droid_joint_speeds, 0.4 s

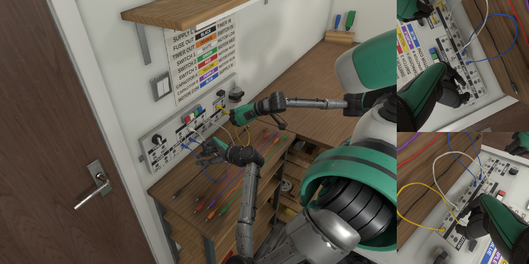R joints 37 44 -45 120 17 -61 -42, 557 -151 165, 79 -42 -45, 32 90 -29, 8, tips 15 31 124, 16 63 126, 7 43 73, -10 39 65, -22 40 58. L joints 29 36 -50 125 -17 -73 -16, 514 133 165, 70 60 -40, -63 78 6, 7, tips 15 -31 124, 15 -63 126, 7 -43 74, -10 -40 66, -21 -39 60. Torso joints 282. Base. Camera 26 596 831, 56 -54 -63, -74 -66 -9

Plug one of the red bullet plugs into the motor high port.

[-0.55, 0.03, 0.14, 0.25, -0.99, -0.09, 0.80, 0.92, 0.000, 0.000, 0.000, 0.000, 0.000, 0.000, 0.000, 0.000, 0.000, 0.000, 0.000, 0.000, 0.000, 0.000, 0.000, -0.31, -0.04, -0.05, -0.03, -0.84, -0.07, 0.62, 0.92, 0.000, 0.000, 0.000, 0.000, 0.000, 0.000, 0.000, 0.000, 0.000, 0.000, 0.000, 0.000, 0.000, 0.000, 0.000, 0.000, 0.000, 0.000, 0.000]
